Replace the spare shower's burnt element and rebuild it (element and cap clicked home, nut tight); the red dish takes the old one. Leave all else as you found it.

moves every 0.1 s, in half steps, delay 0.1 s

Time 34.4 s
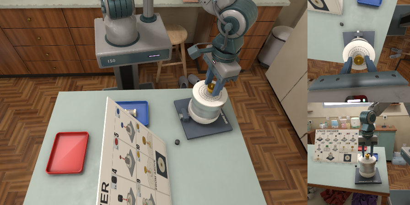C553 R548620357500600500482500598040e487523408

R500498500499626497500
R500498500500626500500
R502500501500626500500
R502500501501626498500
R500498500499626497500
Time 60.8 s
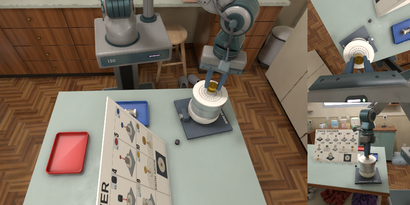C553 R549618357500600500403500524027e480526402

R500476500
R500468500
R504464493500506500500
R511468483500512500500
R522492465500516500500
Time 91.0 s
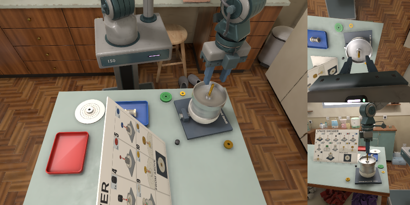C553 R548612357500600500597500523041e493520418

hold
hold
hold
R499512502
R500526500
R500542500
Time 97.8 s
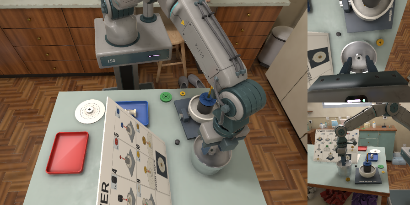C553 R546639314500600500597500522041e503552386

R502430546
R503428573
R506438591
R505444600
R504444602
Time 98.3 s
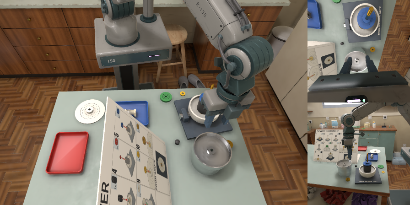C553 R547623330500600500597500522041e500537397

R503444599
R504448595
R505460579
R505476560
R502500534
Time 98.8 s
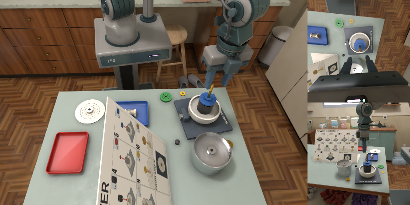C553 R548610354500600499597500523041e494520417

R500518519
R500518507
hold
hold
hold
R500516500
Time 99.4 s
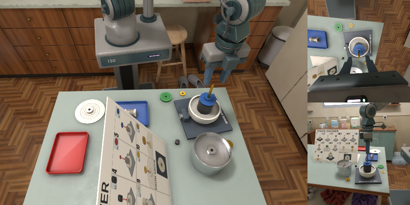C553 R548613357500600500597500523041e494520418

R500532500
R500550500
R500560500
R500562500
R500558500
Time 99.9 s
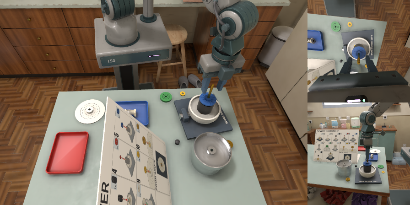C553 R549623357500600500597500523041e496522415

R500546500
R498532499
R498518499
hold
R500502500
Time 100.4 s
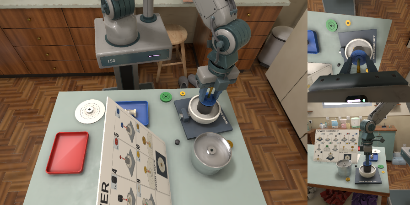C553 R548632357500600500597500523041e499525412

R500500500501500498477
hold
hold
hold
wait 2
R499482502
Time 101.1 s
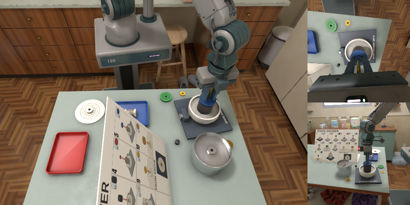C553 R548632357500600500597500523023e498525411

R499464502
R500440500
R500428500
R500420500
R496424502
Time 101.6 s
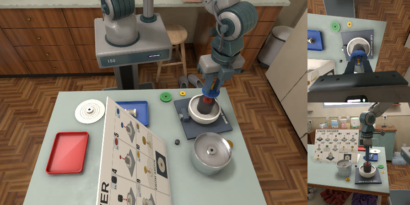C553 R548618357500600500597500523023e495521416

R487440501
R473462504
R451498507
R428528509
R411548510
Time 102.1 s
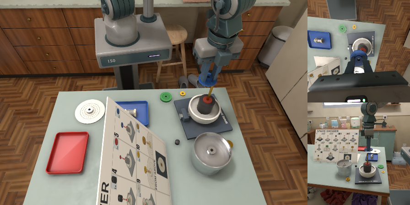C553 R539612358500600500597500523023e489517421

R405554511
R410564512
R420574511
R435586509
R448596507
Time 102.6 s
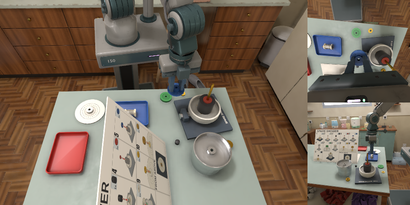C553 R519627360501600500597499523023e483515422

R466604505
R481604500
R494590498
R499572502
R501550503
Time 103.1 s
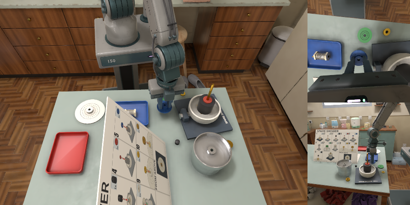C553 R513652361500600501597499522023e486522410

R500534500
R501520498
R500510500
hold
R500502500
hold
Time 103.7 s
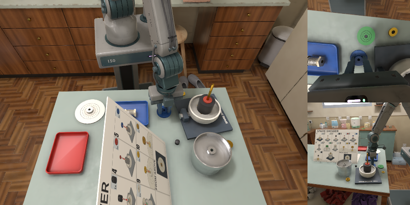C553 R513658361500600500597499522023e489526405

hold
R500502500500500500518
hold
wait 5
R500486500
R500468500
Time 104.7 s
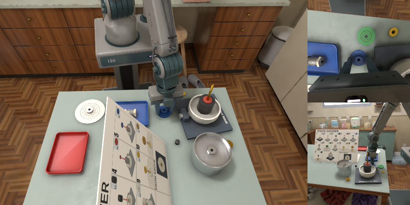C553 R513658361500600500597500522041e489526405

R500440500
R500420500
R500404500
R502398501
R507396500
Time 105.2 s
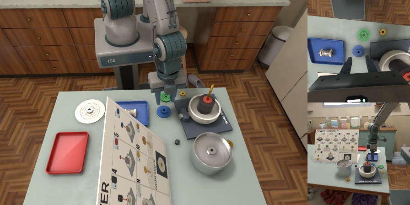C553 R513640361500600500597500523041e484519414

R517398499500500500506
R536406495
R556416493
R577436490
R592454490
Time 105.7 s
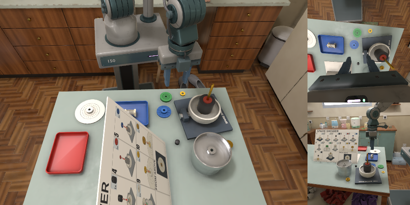C553 R522616360500600500597500523047e481513426

R598468487
R597476486
R580488489
R561500494
R536512495
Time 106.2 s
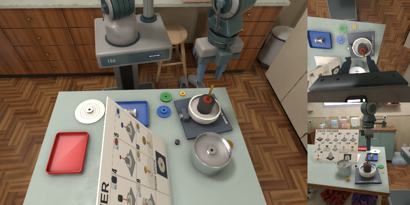C553 R545609357500600500597500522047e490518420

R518520497
R506518499
hold
R500502500
hold
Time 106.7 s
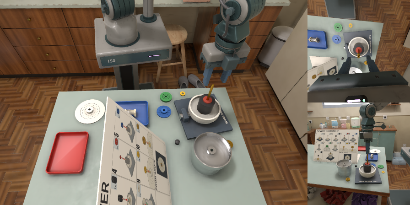C553 R549613357500600500597500523047e494520418

hold
R500516500
R498536499
R498556499
R500566500
R500568500
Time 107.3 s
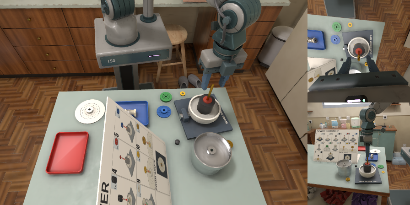C553 R548621357500600500597500523047e496522415

R500566500
R500552500
R500536500
R500518500
R500510500
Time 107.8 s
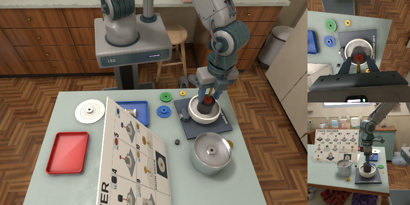C553 R549634357500600500597500523047e498526411

hold
hold
R500500500500500500478
hold
hold
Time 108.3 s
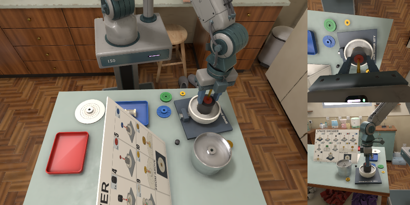C553 R549635357500600500597500523029e499526411

hold
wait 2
R500482500
R500462500
R497436501
R497422501
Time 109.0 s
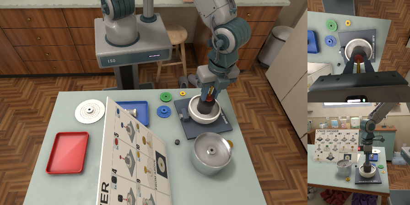C553 R549630357500600500597500523029e498525412

R500416500
R502420501500502500500
R504438505500510500500
R509462513500518500500
R520498525502524501500
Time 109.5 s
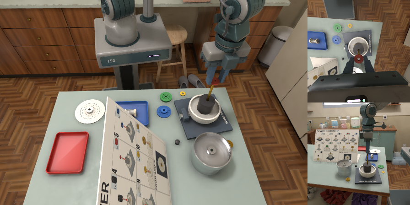C553 R549611357500600500598500518029e494520418

R531528536500528500500
R542554550500534500500
R549566562500538500500
R554574568500540500500
R555576566501542498500
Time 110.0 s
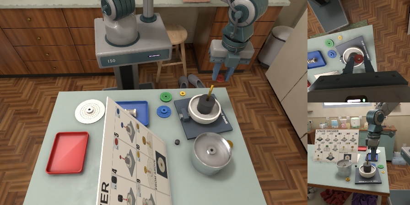C553 R558622369500600500599500490029e499521421

R550582560501544498500
R542590553501544498500
R534598540498544499500
R524598529498542499500
R514584516500534500500
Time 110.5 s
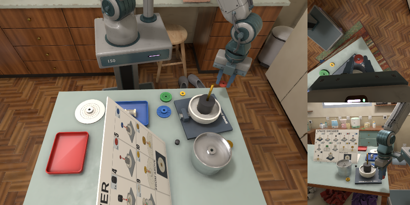C553 R570647383500600500586500450029e516529422

R505566508501526498500
R502548501
R499534502
R500520500500500500500
R500510500
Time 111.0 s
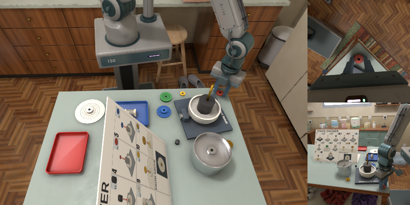C553 R570659385500600500580500440029e521535420

hold
hold
R500502500500500500518
hold
hold
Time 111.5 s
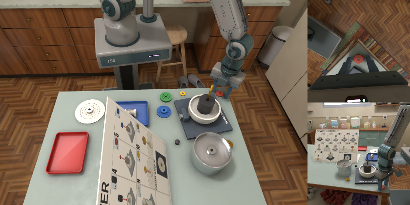C553 R571659384500600500580500440047e522535420

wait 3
R497490501
R497474498500498500524
R492448490500486500500
R484428480500472500500
R470414465500462500500
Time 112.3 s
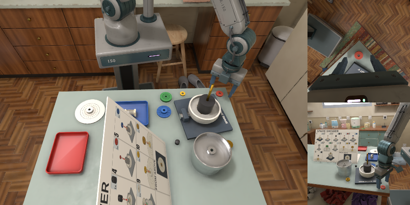C553 R570652383500600500583500445071e519533421

R459410453499458502500
R453408444499456502500
R453410444500456500500
R454410442500456500500
R453410444500456500500
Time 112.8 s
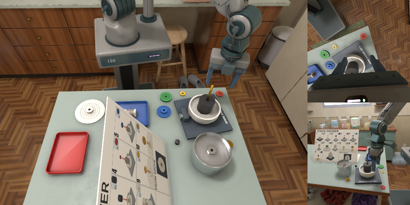C553 R558627369501600500599499484071e502522420

R456414446501458503500
R460422451501462503500
R470446462500468500500
R478470474500476500500
R488498485500480500500
